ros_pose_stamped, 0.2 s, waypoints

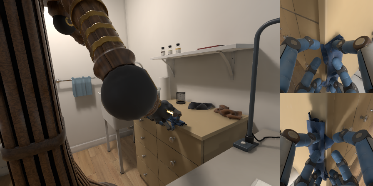R 542 -176 156, 64 10 -76, -58 71 -40, 44, tips 0 -32 179, 32 0 179, 0 32 179, -32 0 179. L 547 -38 155, 64 -12 -76, 59 70 40, 43, tips 0 32 179, 32 0 179, 0 -31 179, -32 0 179. Base. Camera 0 -781 494, 48 86 -18, 86 -50 -7
right_pose: {position: {x: 0.5418, y: -0.1762, z: 0.1558}, orientation: {x: -0.372, y: 0.860, z: -0.087, w: 0.337}}
right_gripper: {position: 0.0441}
right_thumb: {thumb_x: 0.0000, thumb_y: -0.0320, thumb_z: 0.1791}
right_index: {index_x: 0.0323, index_y: 0.0003, index_z: 0.1787}
right_middle: {middle_x: -0.0001, middle_y: 0.0317, middle_z: 0.1786}
right_ring: {ring_x: -0.0320, ring_y: -0.0002, ring_z: 0.1788}
left_pose: {position: {x: 0.5466, y: -0.0377, z: 0.1555}, orientation: {x: 0.377, y: 0.858, z: 0.082, w: 0.340}}
left_gripper: {position: 0.0434}
left_thumb: {thumb_x: 0.0000, thumb_y: 0.0316, thumb_z: 0.1786}
left_index: {index_x: 0.0322, index_y: -0.0004, index_z: 0.1789}
left_middle: {middle_x: -0.0002, middle_y: -0.0314, middle_z: 0.1788}
left_ring: {ring_x: -0.0317, ring_y: 0.0000, ring_z: 0.1788}
base: {forward: 0.0000, left: 0.0000, turn_left: 0.000}

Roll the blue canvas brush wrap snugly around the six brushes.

right_pose: {position: {x: 0.5416, y: -0.1766, z: 0.1531}, orientation: {x: -0.372, y: 0.862, z: -0.085, w: 0.334}}
right_gripper: {position: 0.0426}
right_thumb: {thumb_x: 0.0000, thumb_y: -0.0304, thumb_z: 0.1787}
right_index: {index_x: 0.0327, index_y: 0.0001, index_z: 0.1789}
right_middle: {middle_x: -0.0001, middle_y: 0.0313, middle_z: 0.1786}
right_ring: {ring_x: -0.0316, ring_y: 0.0000, ring_z: 0.1788}
left_pose: {position: {x: 0.5466, y: -0.0375, z: 0.1533}, orientation: {x: 0.379, y: 0.858, z: 0.084, w: 0.336}}
left_gripper: {position: 0.0436}
left_thumb: {thumb_x: 0.0000, thumb_y: 0.0318, thumb_z: 0.1786}
left_index: {index_x: 0.0329, index_y: -0.0005, index_z: 0.1789}
left_middle: {middle_x: -0.0002, middle_y: -0.0315, middle_z: 0.1787}
left_ring: {ring_x: -0.0279, ring_y: -0.0031, ring_z: 0.1778}
